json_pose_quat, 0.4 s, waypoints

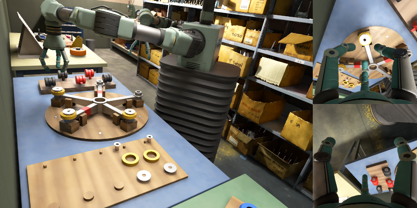R 428 -144 199, 0 0 -100, 0 100 0, 142, tips 0 -82 147, 71 41 147, -71 41 147. L 576 457 200, 2 0 -100, 53 -85 1, 52, tips 0 34 147, 30 -17 147, -30 -17 147. Base. Camera -177 1191 523, 29 -86 -42, -92 -37 12
{"right": {"position": [0.428, -0.144, 0.199], "rotation": [0.001, 0.000, -1.000, 0.000], "gripper": 0.142, "thumb": [0.000, -0.082, 0.147], "index": [0.071, 0.041, 0.147], "middle": [-0.071, 0.041, 0.147]}, "left": {"position": [0.576, 0.457, 0.200], "rotation": [0.001, 0.961, 0.275, 0.010], "gripper": 0.052, "thumb": [0.000, 0.034, 0.147], "index": [0.030, -0.017, 0.147], "middle": [-0.030, -0.017, 0.147]}, "base": [0.000, 0.000, 0.000]}

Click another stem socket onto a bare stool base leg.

{"left": {"index": [0.029, -0.017, 0.147], "middle": [-0.029, -0.016, 0.147]}, "base": [0.001, -0.002, 0.027]}
